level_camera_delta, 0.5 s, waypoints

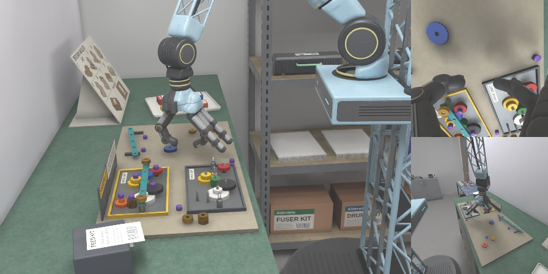R -78 571 1365, 4 100 -2, 94 -4 -33, 48, tips 0 -37 158, 30 124 157, 0 34 161, -30 123 159. Base. Camera 639, -1 37 93, 100 3 0

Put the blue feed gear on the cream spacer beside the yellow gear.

R446514594500520500501t500500500i500499500m500501500r500502498 B500500500
